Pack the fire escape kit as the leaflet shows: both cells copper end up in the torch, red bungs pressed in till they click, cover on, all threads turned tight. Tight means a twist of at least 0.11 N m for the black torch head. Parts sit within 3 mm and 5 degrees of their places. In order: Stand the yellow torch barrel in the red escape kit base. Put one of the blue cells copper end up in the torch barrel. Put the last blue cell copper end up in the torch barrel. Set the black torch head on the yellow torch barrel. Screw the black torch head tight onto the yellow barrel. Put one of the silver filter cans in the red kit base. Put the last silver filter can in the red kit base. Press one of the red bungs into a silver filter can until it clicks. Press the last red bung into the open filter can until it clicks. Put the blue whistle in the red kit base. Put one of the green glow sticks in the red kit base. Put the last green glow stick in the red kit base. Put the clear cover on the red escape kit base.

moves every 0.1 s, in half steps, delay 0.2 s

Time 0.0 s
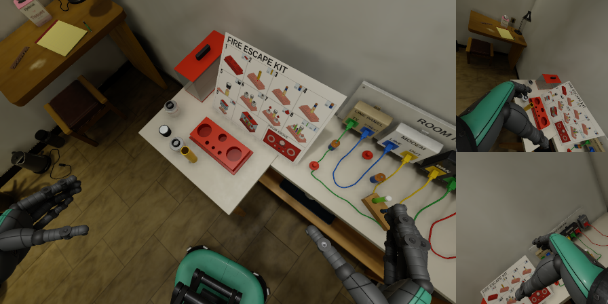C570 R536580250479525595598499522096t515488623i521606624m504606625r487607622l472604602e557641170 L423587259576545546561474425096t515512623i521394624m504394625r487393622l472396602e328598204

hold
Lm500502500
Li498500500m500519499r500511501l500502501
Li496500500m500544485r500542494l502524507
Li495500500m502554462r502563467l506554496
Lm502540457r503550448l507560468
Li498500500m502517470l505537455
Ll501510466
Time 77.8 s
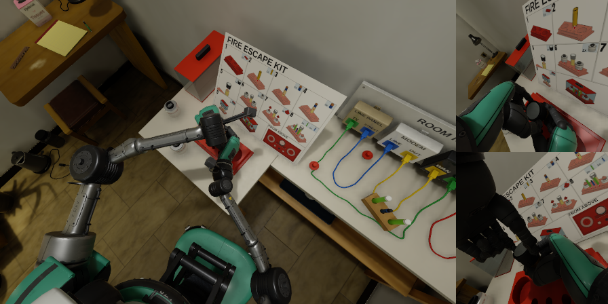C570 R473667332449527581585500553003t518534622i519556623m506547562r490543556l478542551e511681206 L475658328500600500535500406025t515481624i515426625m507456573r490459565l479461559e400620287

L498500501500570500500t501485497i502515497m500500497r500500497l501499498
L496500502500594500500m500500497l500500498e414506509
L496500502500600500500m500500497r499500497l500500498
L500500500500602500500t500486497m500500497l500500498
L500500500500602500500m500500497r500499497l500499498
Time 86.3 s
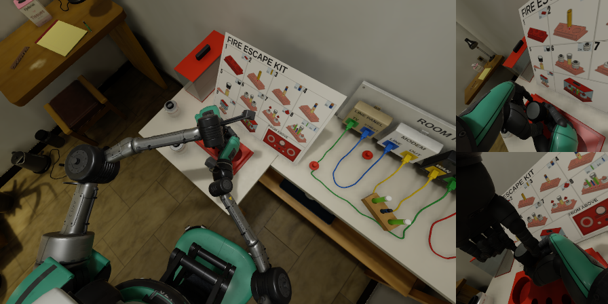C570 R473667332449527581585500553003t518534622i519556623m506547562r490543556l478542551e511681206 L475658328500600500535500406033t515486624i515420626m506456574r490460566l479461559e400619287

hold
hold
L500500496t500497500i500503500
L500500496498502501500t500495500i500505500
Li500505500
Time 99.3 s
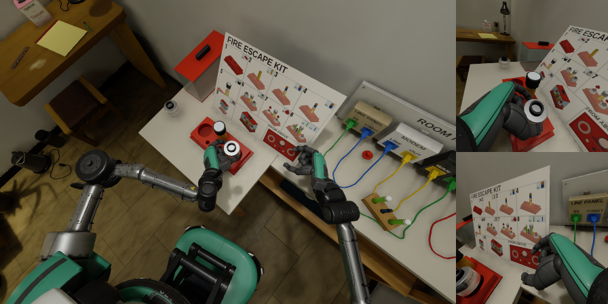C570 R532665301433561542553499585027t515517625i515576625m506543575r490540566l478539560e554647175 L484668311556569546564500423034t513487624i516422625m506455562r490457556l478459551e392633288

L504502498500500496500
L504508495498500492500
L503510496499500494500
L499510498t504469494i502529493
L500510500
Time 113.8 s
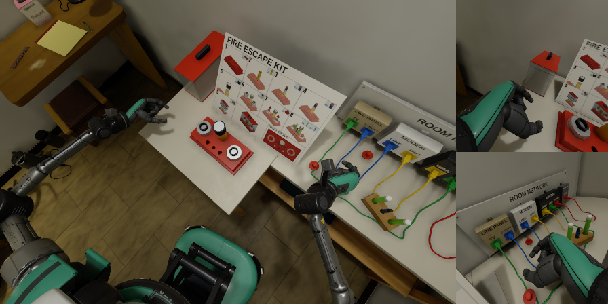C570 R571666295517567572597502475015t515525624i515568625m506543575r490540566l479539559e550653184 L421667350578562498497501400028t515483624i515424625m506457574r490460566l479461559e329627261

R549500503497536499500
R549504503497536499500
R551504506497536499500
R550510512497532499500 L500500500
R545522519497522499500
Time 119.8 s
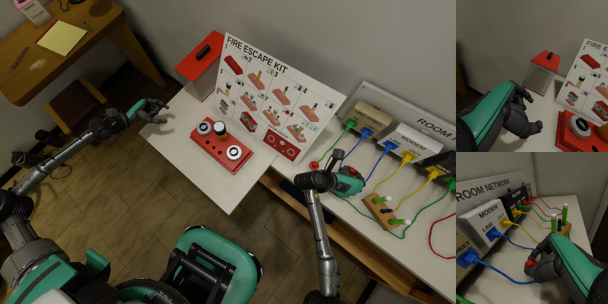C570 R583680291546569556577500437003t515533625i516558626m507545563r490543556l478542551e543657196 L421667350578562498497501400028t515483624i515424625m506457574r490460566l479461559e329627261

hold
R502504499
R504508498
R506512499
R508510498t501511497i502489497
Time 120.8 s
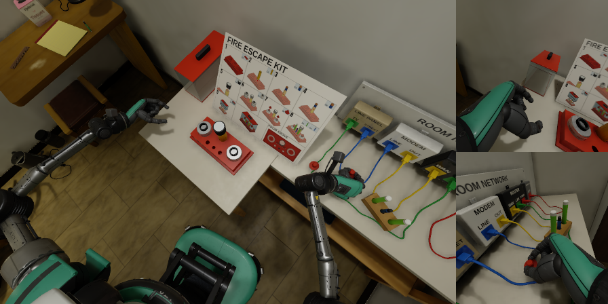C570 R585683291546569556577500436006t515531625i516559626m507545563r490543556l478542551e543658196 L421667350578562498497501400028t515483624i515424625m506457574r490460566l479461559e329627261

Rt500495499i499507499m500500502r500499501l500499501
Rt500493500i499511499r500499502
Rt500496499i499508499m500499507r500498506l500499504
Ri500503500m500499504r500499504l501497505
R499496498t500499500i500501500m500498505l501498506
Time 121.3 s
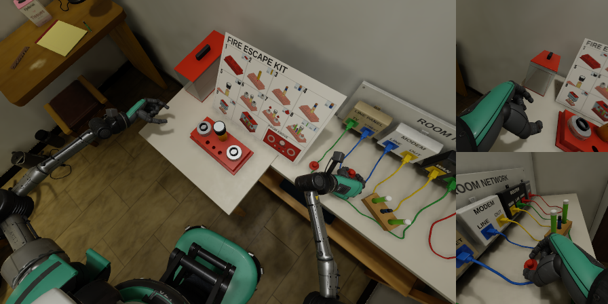C570 R585683291546569556577500436017t515525625i515569625m507544566r490541558l478541552e543658196 L421667350578562498497501400028t515483624i515424625m506457574r490460566l479461559e329627261

R493488492t500496500i500503500m500499504r500498503
R487476484r500498503l500501503
R485468481r500499503l500500502
R485464481m499501502
R486462483r500501501e511486492
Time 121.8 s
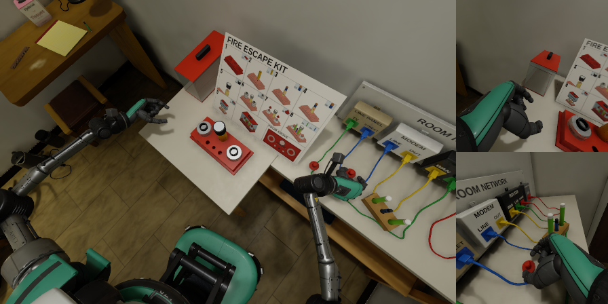C570 R583679288546569556577500437021t515521624i515572625m507543572r490539564l478539559e545658194 L421667350578562498497501400028t515483624i515424625m506457574r490460566l479461559e329627261

R488464486r500501501
R493476492m500500501r500501501
Rr500500501
Rr500500501
hold
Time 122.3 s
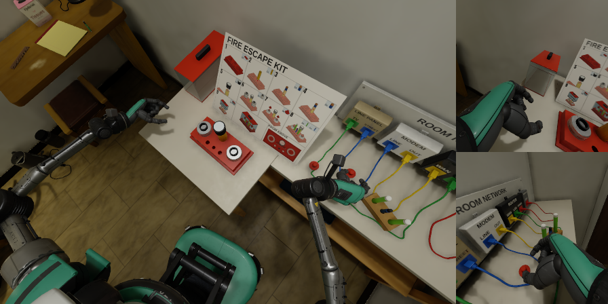C570 R580672285546569556577500437022t515521624i515573625m506543574r490540565l478539560e546655192 L421667350578562498497501400028t515483624i515424625m506457574r490460566l479461559e329627261

hold
Rt500497501i501504501m500500504
Rt500487502i501515502m499503521
Rt500476501i503522501m498524542
Rt500472498i506525498m498555544
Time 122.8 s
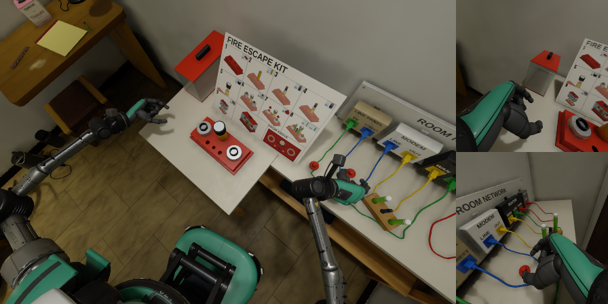C570 R580672285546569556577500437029t515516625i516579627m506542582r490540566l478539560e546655192 L421667350578562498497501400028t515483624i515424625m506457574r490460566l479461559e329627261

Rt500480497i505517497m500553527
Ri505510497m502539507
Ri503504499
hold
R500500500498500501500t500502501i501493502m500496500
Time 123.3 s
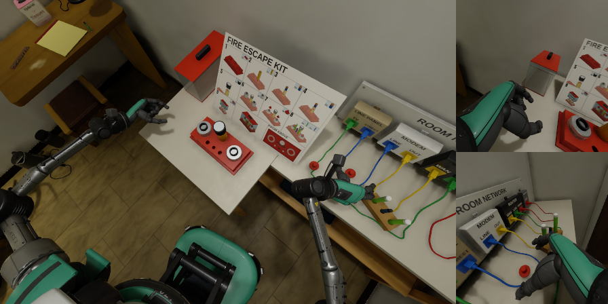C570 R580672285546569556577500437096t515488623i523606624m506604625r490540566l478539560e546655192 L421667350578562498497501400028t515483624i515424625m506457574r490460566l479461559e329627261

R501498502494492501500t500508501i500488501m500489500
R504496503489484501500t500511501i500488501m500488500
R506494503484476500500t500513501i500490500m500488500
R506494503481470499500i500489500m500488500
R506494503479468500500i500489500m500488500
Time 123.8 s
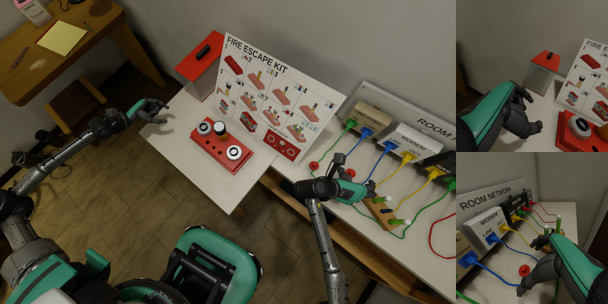C570 R581672286540574555583496445078t515499626i524592626m506592625r490540566l478539560e548654190 L421667350578562498497501400028t515483624i515424625m506457574r490460566l479461559e329627261

R507496505479468500500t500503498i500490499m500488500
R506494506479468500500t500508499i500489500m500488500
R506494506479468500500t500510500i500495500m500495500
R506494506479468500500t500512500i500495500m500496500e512480489
R507496505479470500500t500502500i500499500m500499500e510478490
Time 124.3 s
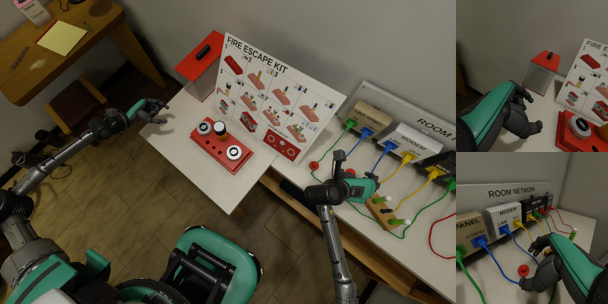C570 R582671287524584549596488473049t515511624i524575625m506574625r490540566l478539560e551651186 L421667350578562498497501400028t515483624i515424625m506457574r490460566l479461559e329627261

R507496505479470500500t500503500i500496500m500496500r500500499l501500499
R507494508479468500500i500498500m500499500r499500500l501500500
R506496506479468500500t500505500
R506494506479470500500t500502500r500500501
R506494506479470500500t500505499i500498499m500498499r501500500
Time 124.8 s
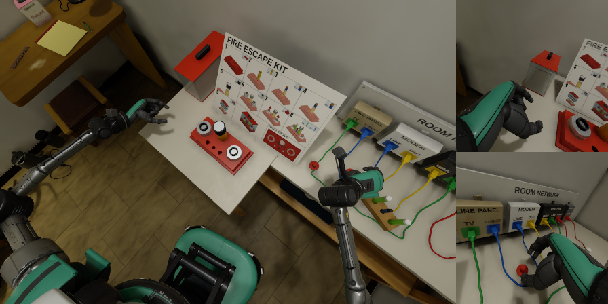C570 R583671289512592537599485505040t515517625i524572625m506572625r490540566l479539559e553646185 L421667350578562498497501400028t515483624i515424625m506457574r490460566l479461559e329627261

R507496508479468500500t500502500i500501500m501500500
R507496508479468500500t500503500i500499500m500499500
R506496506479468500500t500507499i500497500m500498500r500501498l500501498
R506496506479470500500t500501500i500501500m500501500r499500500l500501500
R505496509481470499500i500502500l500500501
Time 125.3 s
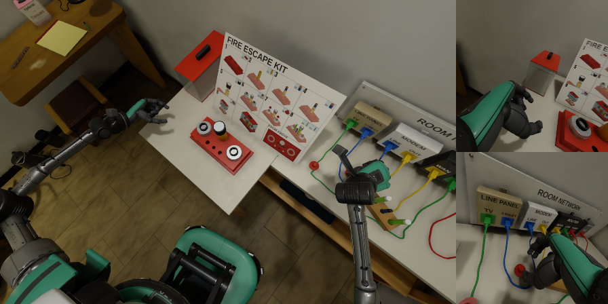C570 R584670290503598521593489536033t515523624i524570625m506571625r491540565l479539559e553643187 L421667350578562498497501400028t515483624i515424625m506457574r490460566l479461559e329627261

R505496509481468499500
R504496507479470500500t500498500
R503496505482474501500
R503496505487478500500
R504498503493488499500
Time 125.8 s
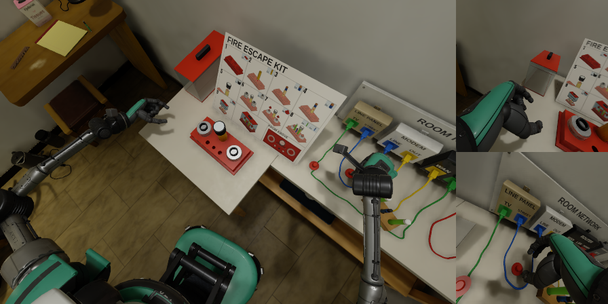C570 R585669292500600503579498561036t515521624i524572625m506572625r490540566l479539560e552640192 L421667350578562498497501400028t515483624i515424625m506457574r490460566l479461559e329627261

hold
hold
hold
R499498498500500500500
R499502498
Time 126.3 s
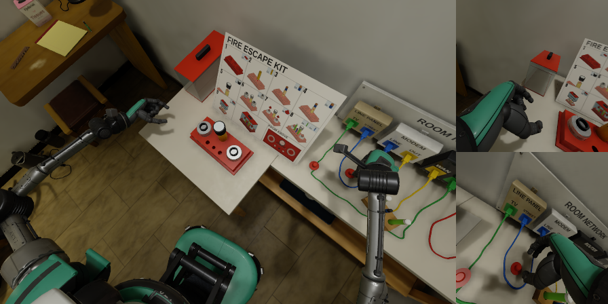C570 R585669292500600500576500565036t515521624i524572625m506572625r490540566l479539560e551639193 L421667350578562498497501400028t515483624i515424625m506457574r490460566l479461559e329627261

R497518499
R496536500t500502500i500498500m500498500
R495546498t500505500i500496500m500496500
R496546497500498500500i500496500e501512490
R499542498t500504500i500499500l500500499e502508492
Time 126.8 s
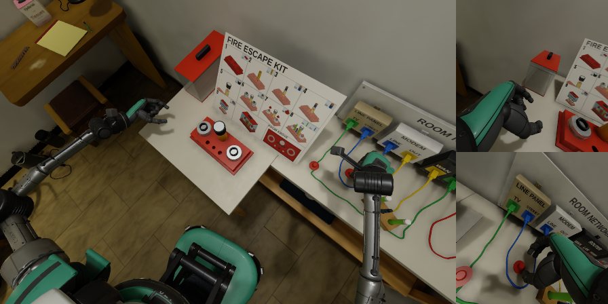C570 R585675292500600500576500565032t515523624i524570625m506570625r490540566l479539560e551642192 L421667350578562498497501400028t515483624i515424625m506457574r490460566l479461559e329627261

R499536498t500501500i500499500l501500500
R500522500t500503500i500498500m500498500
Rt501510498i500495499m500495499r500501498l500501498
Rt500499500i500500501m500500501r501500500l499500500
R499498498t500499501i500499501m500499501r500500501l500500501
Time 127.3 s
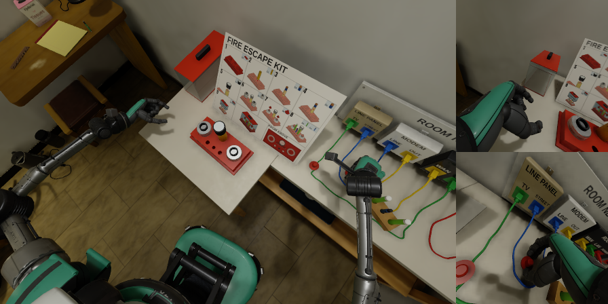C570 R584683292500600500575500566022t515530624i524566625m506566625r490540566l479539559e551644191 L421667350578562498497501400028t515483624i515424625m506457574r490460566l479461559e328627261

Rt499501501i500497500m500496500r500500501
Ri500493500m500494500l501500500
Rt500505500i500494500m500494500
Rt500505500i500495500m500495500
Rt500499500i500499500m500494500
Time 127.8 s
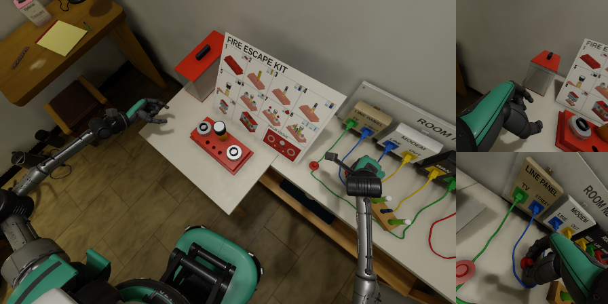C570 R584683292500600500575500566014t515532624i524562626m506561626r490540566l479539560e551644191 L421667350578562498497501400028t515483624i515424625m506457574r490460566l479461559e329627261

Rt500499500m500494500
Rt501506498i500497499m500498499
Rt501514496i499493498m500498498r500500497l500500498
Ri499494498
R500500500t500510498i499496499r500500497l501500497
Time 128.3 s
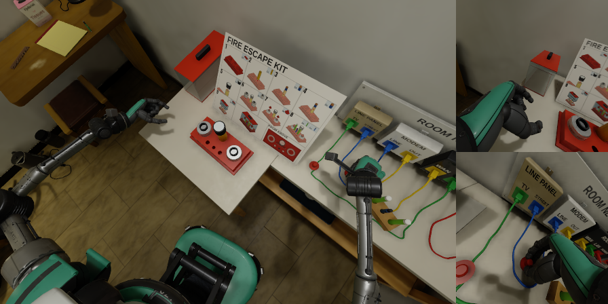C570 R584683292500600500575500566009t515534624i524558625m507557626r490540565l479539559e551644191 L421667350578562498497501400028t515483624i515424625m506457574r490460566l479461559e329627261

Rt501510497i499495498m499496498r500500497
Rt501512496i499494498m499495497r500500497l501501498
Rr500500497l500500498
Rr500500497l500500498
R500494500l500500498
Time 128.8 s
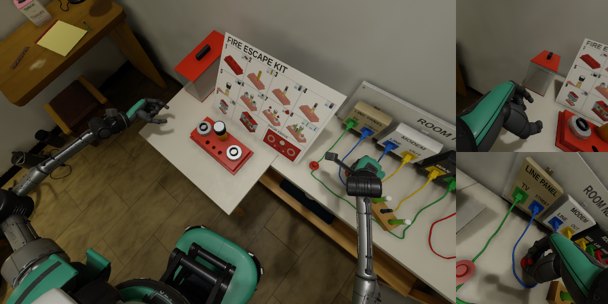C570 R584683292500600500575500566008t515535624i524558625m506557625r490540561l479540555e551644191 L421667350578562498497501400028t515483624i515424625m506457574r490460566l479461559e329627261

R498472501r500501497l500501498
R495442503
R483416507500494500500
R472402511500490500500r500501499l500501499
R464398513500488500500
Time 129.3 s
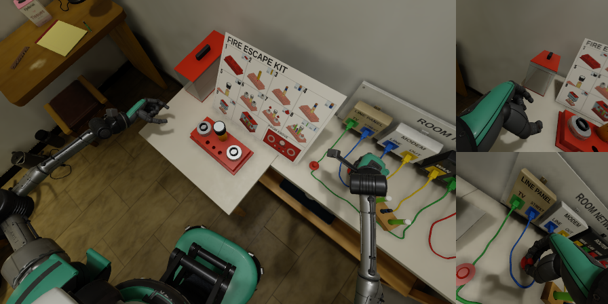C570 R583672292500600500574500567007t515535624i524559625m506557625r490541557l479540552e551640192 L421667350578562498497501400028t515483624i515424625m506457574r490460566l479461559e329627261

R460400515500488500500
R452406520500486500500i498493498r499501499l500501499e493460524
R440416524500484500500
R424432528500482500500
R413450532499480503500
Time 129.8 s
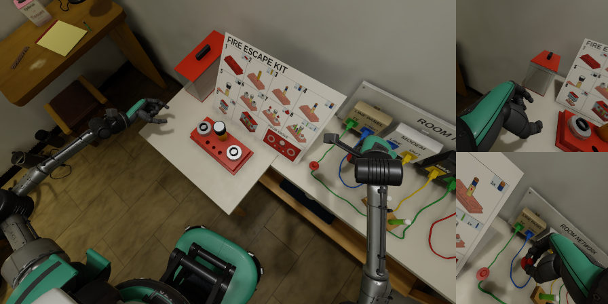C570 R571647297501600500565499576007t515535624i524559626m506557625r490542556l478542551e550631199 L421667350578562498497501400028t515483624i515424625m506457574r490460566l479461559e329627261

R406466536498480501500
R402478538500480500500
R398488538500480500500
R398496538501480502500e475494534
R399500537501480502500
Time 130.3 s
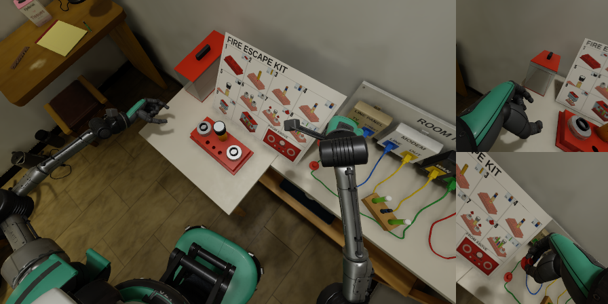C570 R546639306500600500551500586007t515535624i523559626m506557625r490542556l478542551e544628209 L421667350578562498497501400028t515483624i515424625m506457574r490460566l479461559e329627261

R399500537500480500500t500512496i499492497r500501500
R398500538500480500500t500511497m500496499
R398498538501480502500
R399498537501480502500i499494498
R399498537502480499500
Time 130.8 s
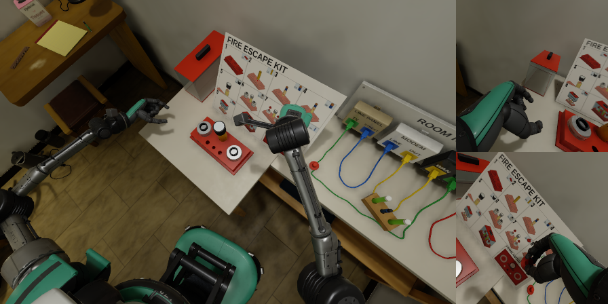C570 R519639315500600500534500594007t514535624i524558625m506557625r490543556l478542551e535627219 L421667350578562498497501400028t515483624i515424625m506457574r490460566l479461559e329627261

R399500537502480499500e450486539
R399500537500480500500
R399500537501480502500t502512496i498493498m500495498
R398504535501480502500m500496498
R399510537500478500500t502511497
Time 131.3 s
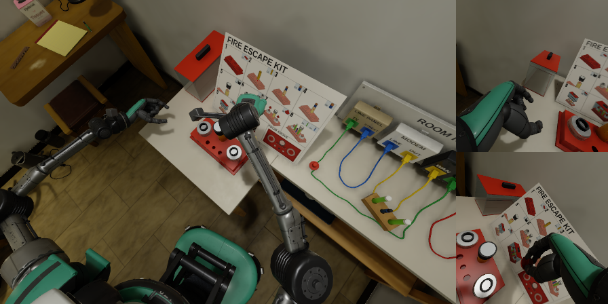C570 R492639325500600500516500599007t514535624i524558625m506557625r490543556l478542551e520624230 L421667350578562498497501400028t515483624i515424625m506457574r490460566l479461559e329627261

R401516536502478499500e437484526
R405528534503478501500t501512496m500495498e442476523
R413542532503478501500t502514495i499492497e446476518
R424562528503480501500t502516494i498491496m500494497e453490514
R439576522502482499500e462504509
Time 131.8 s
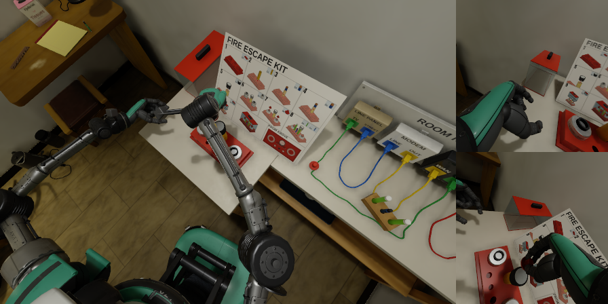C570 R466645334500600499495501600007t515535624i524558626m506557625r490543556l478542551e503620236 L421667350578562498497501400028t515483624i515424625m506457574r490460566l479461559e329627261

R460578515500486500500e473514505
R478566510501492502500e488520502
R490538503501496502500
R498514501t501510497i499493498m500496499
hold
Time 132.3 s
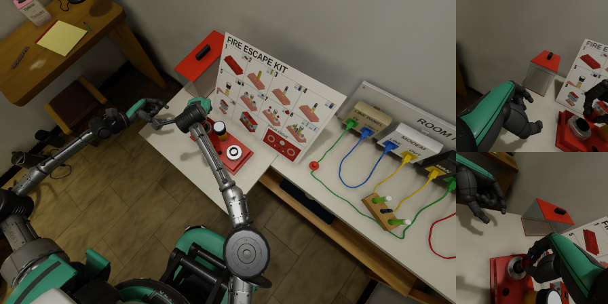C570 R456662338500600500484500599007t515535624i523558625m506557625r490543556l478542551e496623238 L421667350578562498497501400028t515483624i515424625m506457574r490460566l479461559e329627261

Rm500496498
hold
hold
R501498497
R503498496
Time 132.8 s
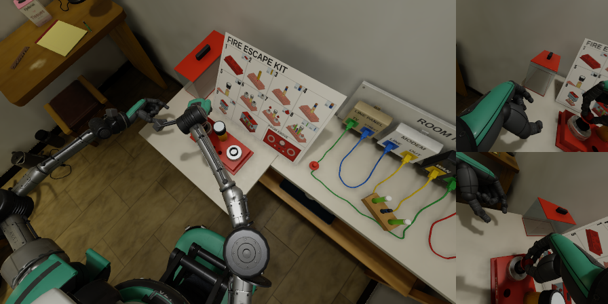C570 R456663338500600500484500599007t514535624i524558625m506557625r490543556l478542551e496623238 L421667350578562498497501400028t515483624i515424625m506457574r490460566l479461559e329627261

hold
hold
hold
R495506496499500503500
R495514491498500505500
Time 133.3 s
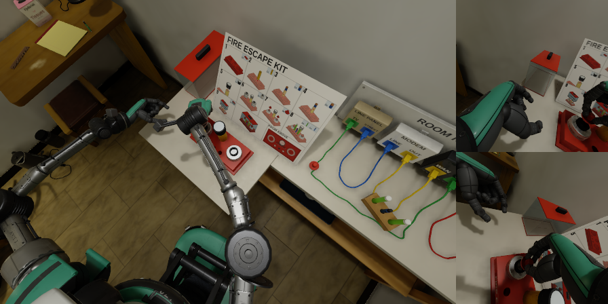C570 R456663338500600500484500599007t514535624i524558625m506557625r490543556l478542551e497623238 L421667350578562498497501400028t515483624i515424625m506457574r490460566l479461559e329627261

R499516494
R499512498
R500506500
hold
Rt502511496
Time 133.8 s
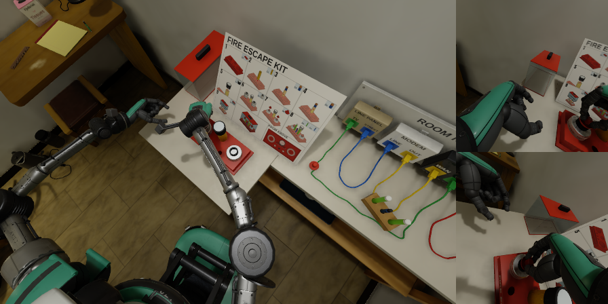C570 R455666337498600499484500599007t514535624i524558625m506557625r490543556l478542551e499625238 L421667350578562498497501400028t515483624i515424625m506457574r490460566l479461559e329627261

hold
Rt502516495i498491497m500494498
R500504500t504525490i497486494m500490495l501499501
R499508498t504526489m499489495
R499512498t504529487i497484493m499487494
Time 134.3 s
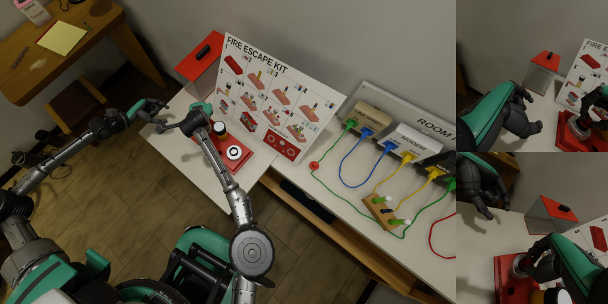C570 R456666337498600499484500599007t515535624i524558625m506557625r490543556l478542551e499625238 L421667350578562498497501400028t515483624i515424625m506457574r490460566l479461559e329627261

R498514501t505532485i497483492m499486493
Rt505533484i496482492m500485492l500500499
hold
R497512499
Rt504534483
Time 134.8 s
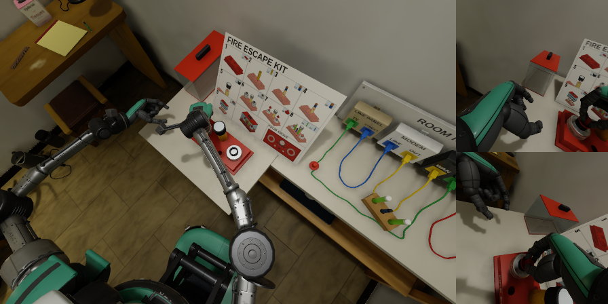C570 R456666337498600500485500599007t515535624i522558625m507557625r490543556l478541551e499625237 L421667350578562498497501400028t515483624i515424625m506457574r490460566l479461559e329627261

hold
R496514497497500499500
R495516498495500496500
R493520499494500494500
R493524499
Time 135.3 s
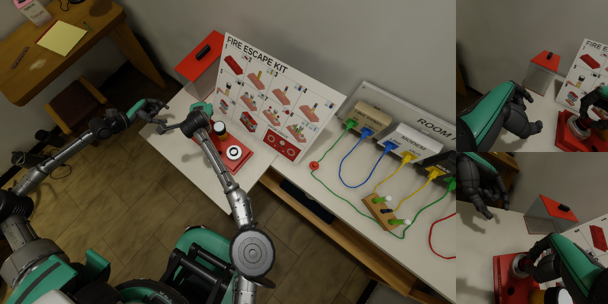C570 R456666337499600499485501599007t516535624i522558625m508557625r490543556l478541551e498625238 L421667350578562498497501400028t515483624i515424625m506457574r490460566l479461559e329627261

R495526498
Ri499482493
hold
hold
R495520498
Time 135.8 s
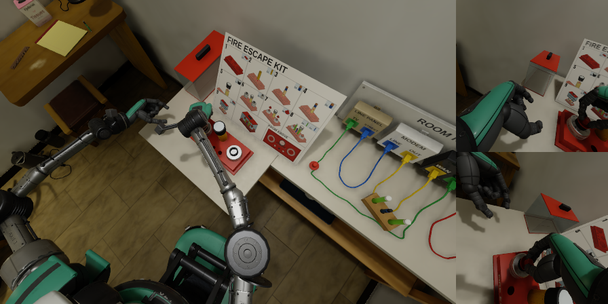C570 R456668337501600499485501599006t516536624i525557625m509558625r490543556l478541551e496625238 L421667350578562498497501400028t515483624i515424625m506457574r490460566l479461559e329627261

R495518498497498499500
R495510498
R495504498t503526488i495489495m497487493
R495502498t501509497i498496499m498496498
Rt500499500i501500500m500501500
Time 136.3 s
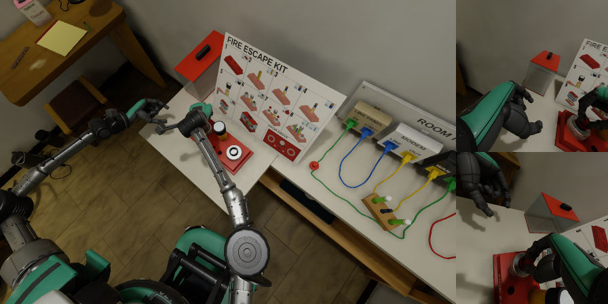C570 R456667337501600498485502599006t516536624i526556625m509558625r490543556l478541551e496625238 L421667350578562498497501400028t515483624i515424625m506457574r490460566l479461559e329627261

Rt500499500i501501500m501502500
Rt500499500i501502500m501503500
Rt500499500i500503500m501503500
Rt500495500i500507500m500506500r500499501l500499501
Rt500489500i500514500m500512500r500500503l501497503
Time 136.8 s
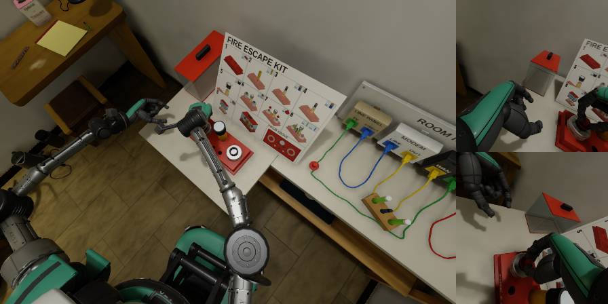C570 R455667337501600498484502599011t515533624i526558625m509560625r490543556l478541551e496625238 L421667350578562498497501400028t515483624i515424625m506457574r490460566l479461559e328627261

Rt500491500i498516500m498514500r500499504l501498505
Ri497512500m497511500r500497504
Ri498502500m497503500r500498505
Ri499497500m499497500r500499505l500501503
hold
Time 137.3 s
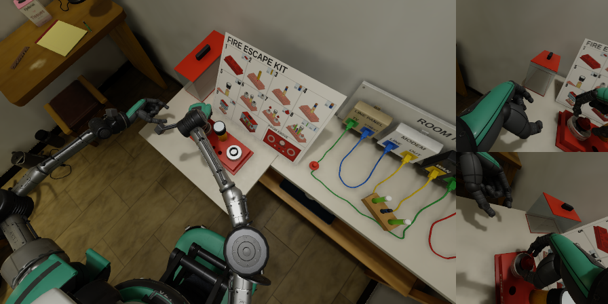C570 R455668337501600497484503599037t515523624i524574625m506575625r490540562l479539556e496625238 L421667350578562498497501400028t515483624i515424625m506457574r490460566l479461559e328627261

Rr500500502l500500503
Rr500500501
Ri500500501r500500501
hold
R500494500
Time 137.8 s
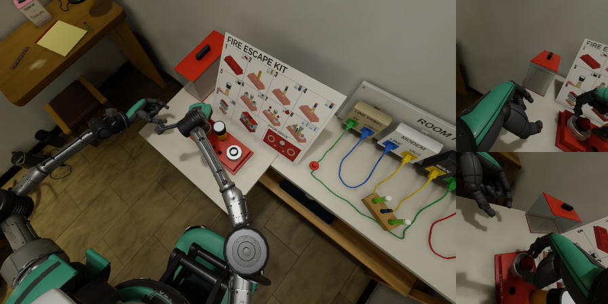C570 R455668337501600497484503599034t515522624i523571625m506571625r490540566l478539559e496625238 L421667350578562498497501400028t515483624i515424625m506457574r490460566l479461559e329627261

R502472499
R505444497500502500500t500499500i500501500m500501501
R519418492500508500500e512446493
R538408486500512500500e529438486
R559414479500516500500
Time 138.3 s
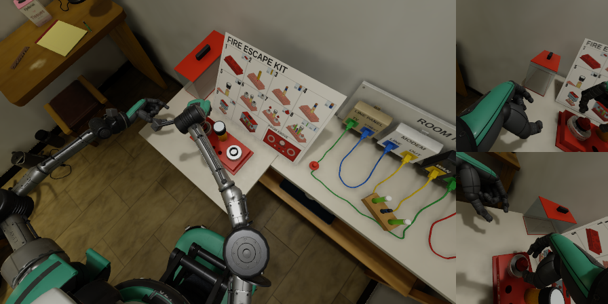C570 R457658336501600497487503599035t515522624i523572626m506572626r490540566l478539559e497619238 L421667350578562498497501400028t515483624i515424625m506457574r490460566l479461559e329627261

R573430471501520502500
R586450466501520502500
R596468463500520500500
R600482461500520500500
R602490462500520500500
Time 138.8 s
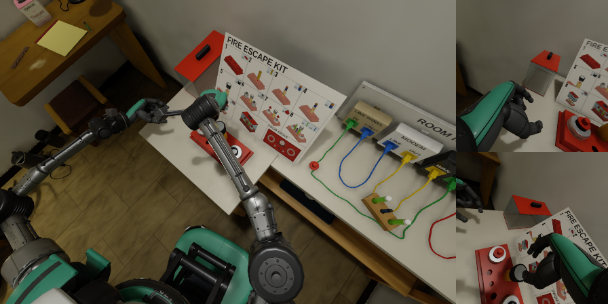C570 R477641329501600499504501600036t515522624i524572626m506573626r490540566l478539559e514610231 L421667350578562498497501400028t515483624i515424625m506457574r490460566l479461559e329627261

R604496461498520501500
R601498460498520501500
R601500460499520498500e556500456
R601500460500520500500e555500450
R601500460500520500500e548498451
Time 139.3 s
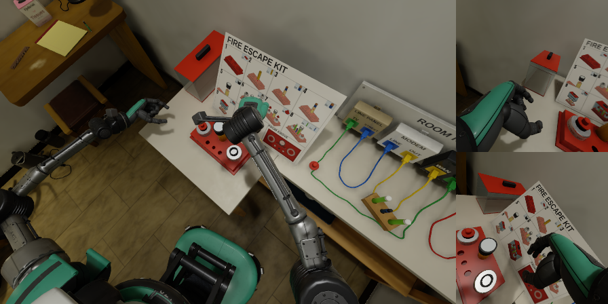C570 R504640319500600499522501597036t515522624i524572626m506573626r490540566l478539559e532611219 L421667350578562498497501400028t515483624i515424625m506457574r490460566l479461559e328627261

R601502460500520500500
R601502460500520500500
R603510459500522500500
R600516461500522500500
R596528463499520498500
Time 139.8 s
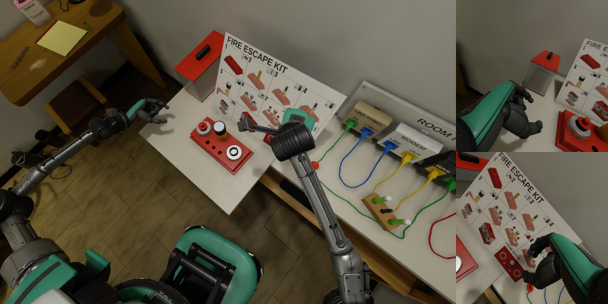C570 R531641309500600500541500591036t515522624i524572626m506573626r490540566l478539559e544613206 L421667350578562498497501400028t515483624i515424625m506457574r490460566l479461559e329627261

R586546466499518498500e525514459
R575564470500518500500
R562582475500518500500
R545594482500514500500
R526588490500508500500
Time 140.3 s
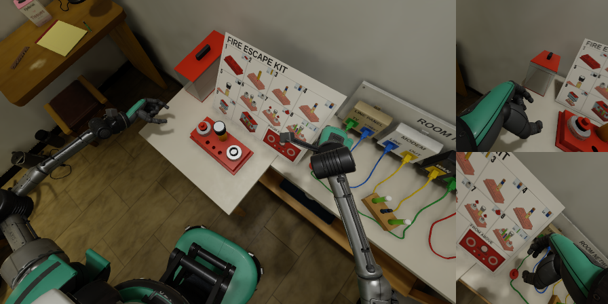C570 R553655301500600500556500583036t515522624i523572626m506573626r490540566l478539559e551619196 L421667350578562498497501400028t515483624i515424625m506457574r490460566l479461559e329627261

R513572495500504500500
R505540497
R501514497
hold
hold
